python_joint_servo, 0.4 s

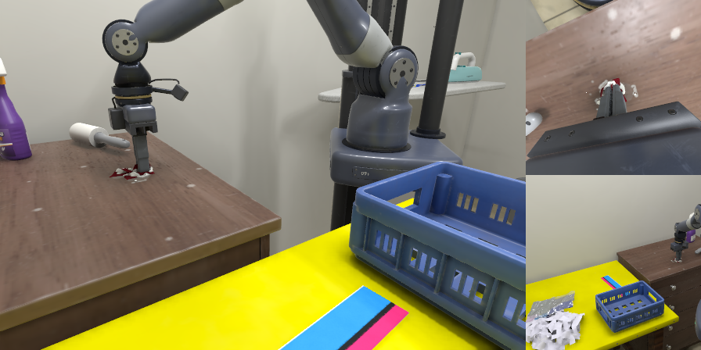R joints 60 52 67 0 61 -13, 334 -477 819, 0 0 -100, 74 68 0, 2. Torso joints 428. Camera 889 -132 1027, -92 -17 -35, -18 98 0
arm.servo_j([1.049, 0.909, 1.163, 0.001, 1.066, -0.220])
arm.gripper.move(0.002)
torso.move(0.428)

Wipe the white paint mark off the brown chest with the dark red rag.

arm.servo_j([1.049, 0.881, 1.152, 0.001, 1.105, -0.220])
arm.gripper.move(0.000)
